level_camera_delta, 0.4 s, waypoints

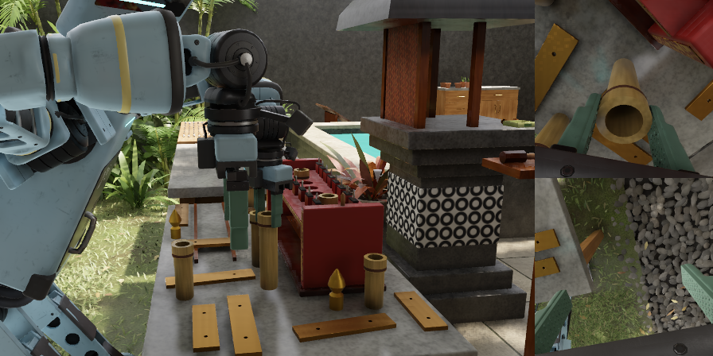R -43 203 645, 0 100 0, 14 0 -99, 110. L -1 328 1077, 0 100 -1, 61 -1 -79, 45. Base. Camera 506, 0 22 98, 100 1 0

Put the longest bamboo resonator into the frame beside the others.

R500500500 L516365595500500500491 B500500500
